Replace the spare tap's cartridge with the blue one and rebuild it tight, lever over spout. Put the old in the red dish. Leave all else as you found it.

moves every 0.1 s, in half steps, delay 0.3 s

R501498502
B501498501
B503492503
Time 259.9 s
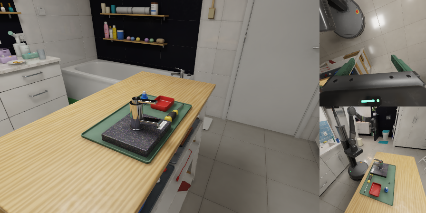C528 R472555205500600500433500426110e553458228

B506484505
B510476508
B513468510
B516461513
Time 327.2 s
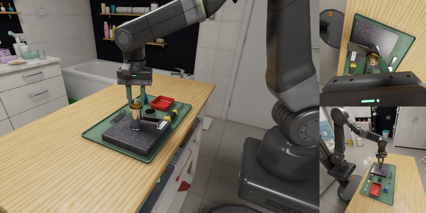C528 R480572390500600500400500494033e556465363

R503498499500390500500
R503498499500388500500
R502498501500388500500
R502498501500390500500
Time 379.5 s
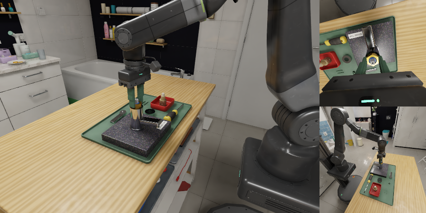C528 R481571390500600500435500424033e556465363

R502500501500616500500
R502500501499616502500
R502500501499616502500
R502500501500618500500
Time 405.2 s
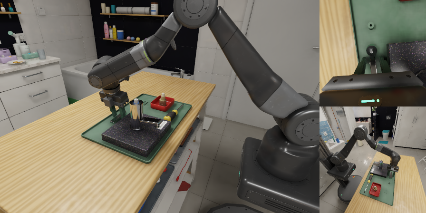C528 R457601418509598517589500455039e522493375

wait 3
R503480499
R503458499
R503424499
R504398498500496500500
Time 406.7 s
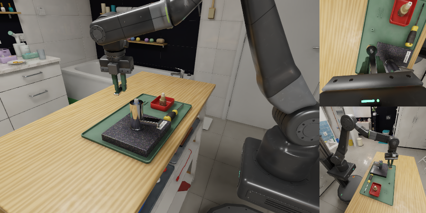C528 R466562408500599513600500502019e549469367

R563500438490410494500
R550502451493428493500
R533510471496454495500
R517518485498476496500
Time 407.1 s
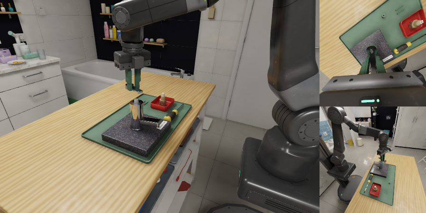C528 R479559394497600504576499565019e561463363

R506514494
hold
R502498501
hold
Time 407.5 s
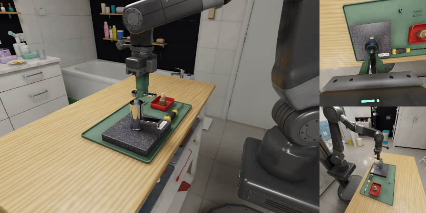C528 R487561387500600500546500589019e566461361

hold
R503506499
R503512499
R502514501
R502512501
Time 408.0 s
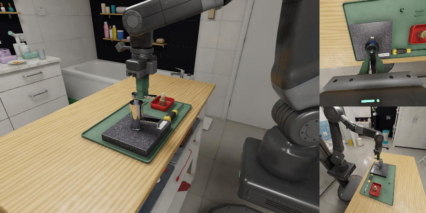C528 R487562387500600500546500589019e565461361

R503508499
hold
hold
hold
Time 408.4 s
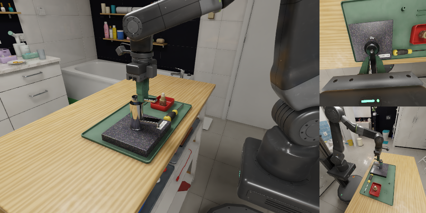C528 R487565387500600500546500589019e564462361

R502504501
R502508501
R503506499
hold
hold
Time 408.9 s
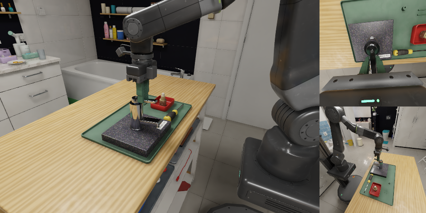C528 R487566387500600500546500589019e564462362

hold
R502502501500500500520
hold
hold
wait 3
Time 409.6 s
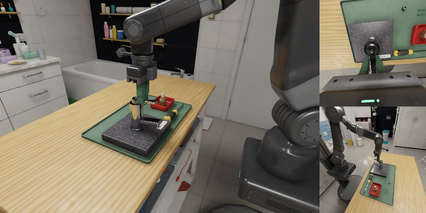C528 R487566387500600500546500589019e563462361

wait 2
R503478499
R504460500500504500511
R518448513500524500500
R533450530500548500500
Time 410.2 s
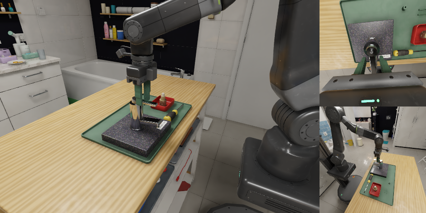C528 R487567387500600500546500589039e564462361

R549466550500578500500
R562488563500600500500
R570500568500610500500
R572502569500614500500
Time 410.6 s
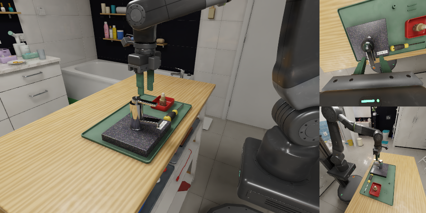C528 R490557390500600500561500579049e570460362

R569510570500612500500
R566524568501602498500
R552558559501574498500
R538590548501544498500
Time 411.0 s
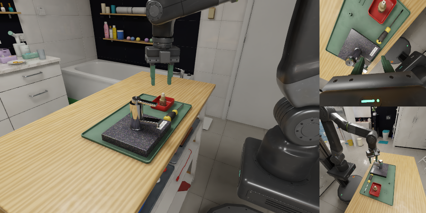C528 R506556406499600499600501501050e579457366

R522600536500520500500
R513590525
R508564514
R507538507
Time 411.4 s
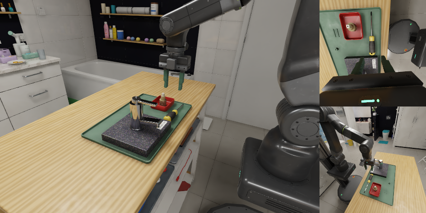C528 R516571418500600499589500454050e574459372

R505514503
R503504499
hold
hold
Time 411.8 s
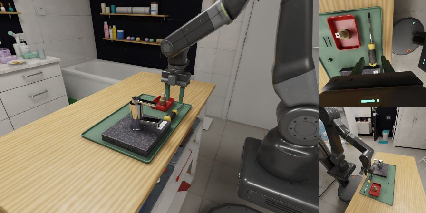C528 R518583421500600499589500454050e568462376

R495508492
R490522482500502500500
R483540470
R478554464500502500500
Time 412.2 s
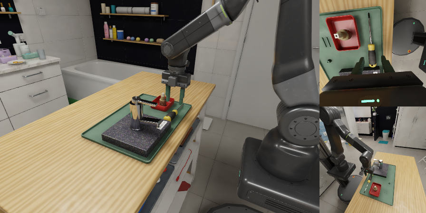C528 R518584421500600500589500454050e568462376

R482558472
R489554484
R497540493
R499526497
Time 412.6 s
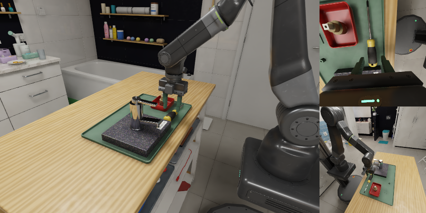C528 R514592416500600500588500453050e562464376

R503512499
hold
hold
R501498498500500500460
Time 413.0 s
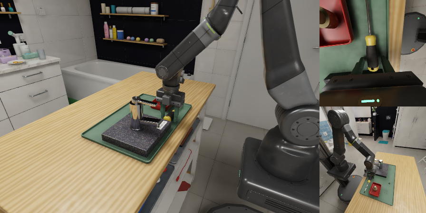C528 R512601414500600500588500453050e555468378

R501498498500500500460
R501498498502500501460
hold
R503500499500500500460
hold
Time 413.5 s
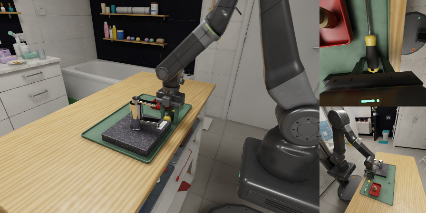C528 R513602414500600500588500453050e554468378

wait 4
R502482501500502500508
R502466501500508500500
R506464506496526502500
R509470513495550504500
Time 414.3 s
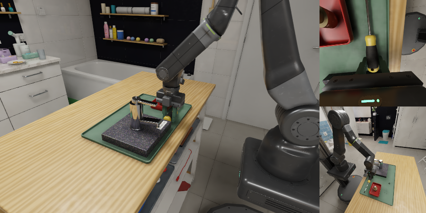C528 R513602414500600500588500453032e554468378

R509476523493578507508
R512482526492598509500
R513484532494606513500
R515484533497610512500
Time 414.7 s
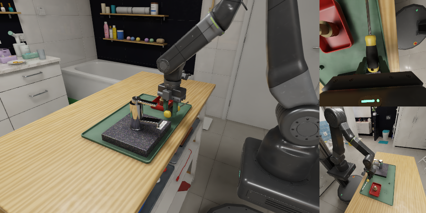C528 R513595415498600498577500436033e560465377

R515482536500610514500
R515482536503610514500
R516484534504604512500
R515486533507600511500
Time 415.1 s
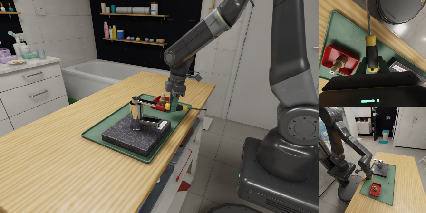C528 R516592422487599499509500400033e566463379

R515486533508596510500
R517486530510592506500
R518486531511590505500
R520486529511592505500
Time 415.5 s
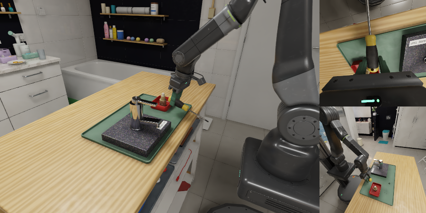C528 R519588430483597515436500423033e570461377

R521486530512592503500
R521486527513590501500
R519484522514586500500
R507476500520564494500
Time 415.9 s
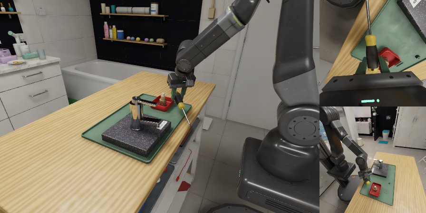C528 R523586436495595530402501481033e570461376

R493466474525536490500
R483454456513516494500
R479442451492506505500
R473442442476500511508
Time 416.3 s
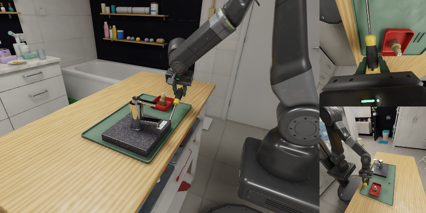C528 R525581440519589541409501541033e564463375

R471442437471500515500
R465448428468500517508
R461458423465500518500
R459474419465500518500
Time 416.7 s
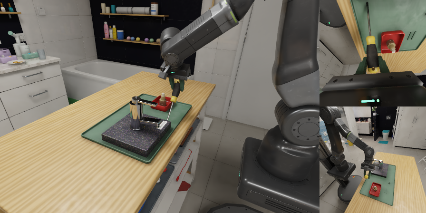C528 R520569429518592535411500545032e573459368

R459488419465500518500
R469500437473500513500
R479508458483498508500
R490508479492500505500
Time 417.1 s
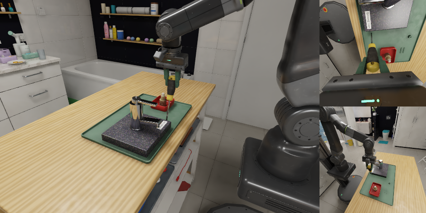C528 R512562412506599511411500546032e578458365

R498506492496500502500
hold
hold
R502488501499500502490
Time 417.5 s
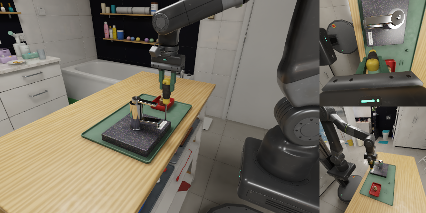C528 R508562405501600501411500545032e578458365

R500464500499498502500
R497426498500482500500
R492402495500462500500
R484404492500432500500
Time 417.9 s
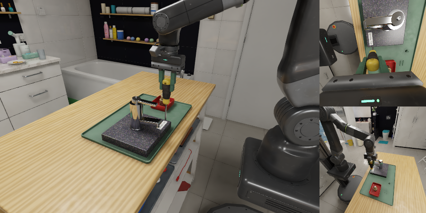C528 R508562404500600500411500545032e578457365

R478418491500404500500
R474426488500390500500
R474430488500388500500
R474432488500388500500
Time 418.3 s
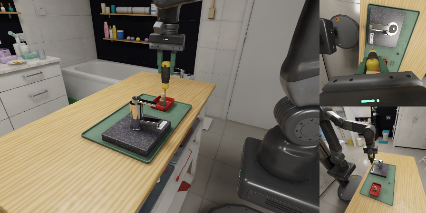C528 R506544404500600500402500517031e584456363

R474434488500386500500
R473440487500386500500
R472452485500388500500
R470472483500388500500
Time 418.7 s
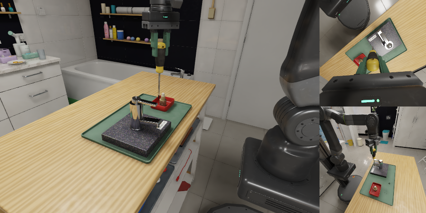C528 R500528401500600500421500439031e583456362

R471490482500386500500
R471500479500386500500
R469504478500386500500
R469506478500388500500
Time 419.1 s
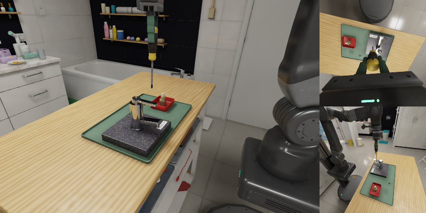C528 R492518398500600500504500400031e577457362

R471506479501390503500
R475506484501400503500
R479504484500416500500
R486502489500440500500
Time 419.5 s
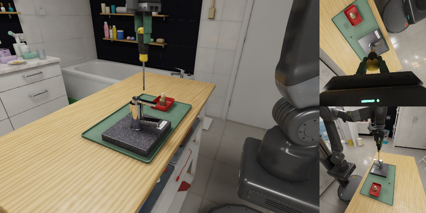C528 R485519393501600500577500437031e572459362

R493500493500462500500
R499498497499482502500
hold
R502498501500500500500
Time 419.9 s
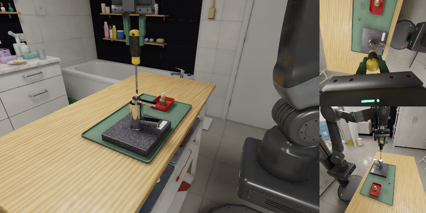C528 R481520390500600500599500487031e569460362

hold
R503498499
hold
hold
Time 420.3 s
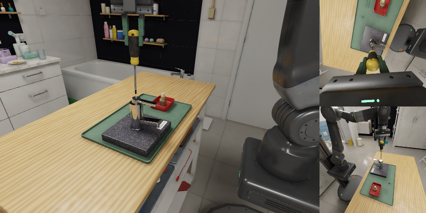C528 R481520390500600500600500492031e569460362

hold
R502508501
R502518501
R502520501
